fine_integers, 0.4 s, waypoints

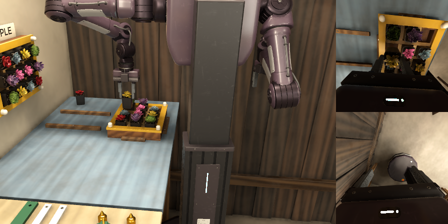R 276 -303 973, 0 0 -100, -93 -36 0, 110. L 278 314 929, 0 0 -100, -11 -99 0, 46. Base. Camera -1025 164 1411, 92 -3 -40, -2 -100 2
27640,-30289,97256,25906,-17719,71,11000,27759,31405,92868,31355,-1732,-65,4595,0,0,0

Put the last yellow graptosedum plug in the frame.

27663,-30285,97253,25908,-17720,47,11000,27833,31451,91593,31354,-1728,-72,4339,6,1,1
